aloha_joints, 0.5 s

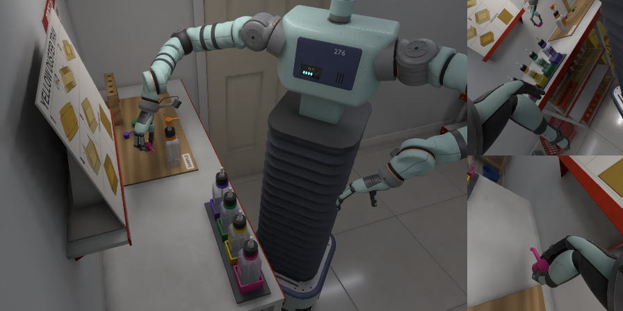R joints 1 75 -7 111 76 -64 42, 416 -436 189, 0 -1 -100, 100 3 0, 15, tips 13 23 104, 17 52 106, 3 49 106. L joints 66 85 -91 131 79 -30 13, 337 210 182, 0 0 -100, -50 87 0, 81, tips 13 10 103, 18 -89 104, 3 -90 105. Torso joints 401. Base. Camera 1042 192 879, -68 -34 -65, -46 89 1
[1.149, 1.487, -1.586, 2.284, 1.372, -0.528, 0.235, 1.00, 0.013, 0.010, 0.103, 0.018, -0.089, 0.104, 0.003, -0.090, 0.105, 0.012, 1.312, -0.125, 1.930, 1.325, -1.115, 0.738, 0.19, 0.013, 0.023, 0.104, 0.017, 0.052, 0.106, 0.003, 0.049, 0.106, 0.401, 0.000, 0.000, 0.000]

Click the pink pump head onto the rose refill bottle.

[1.147, 1.488, -1.586, 2.285, 1.370, -0.526, 0.234, 1.00, 0.013, 0.010, 0.103, 0.018, -0.089, 0.104, 0.003, -0.090, 0.105, 0.468, 1.119, -0.395, 1.837, 1.381, -1.325, 0.721, 0.00, 0.014, 0.034, 0.101, 0.017, 0.044, 0.103, 0.003, 0.046, 0.104, 0.401, 0.000, 0.000, 0.000]
